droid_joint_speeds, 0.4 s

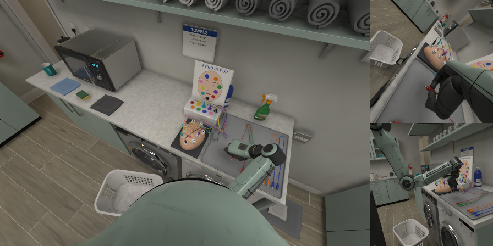R joints 44 12 100 41 -105 -93, 498 -220 89, 19 -10 -98, 52 85 1, 0, tips 22 45 128, 25 68 130, 8 53 78, -13 51 69. Torso joints 799. Base. Camera 103 8 871, 60 7 -79, 11 -99 0

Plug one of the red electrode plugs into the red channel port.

[-0.44, 0.03, 0.34, -0.24, 0.34, 0.47, 1.00, 0.001, 0.002, 0.000, 0.000, 0.000, 0.000, 0.000, 0.002, -0.003, 0.000, -0.001, -0.002, 0.000, 0.000, 0.000, 0.000]
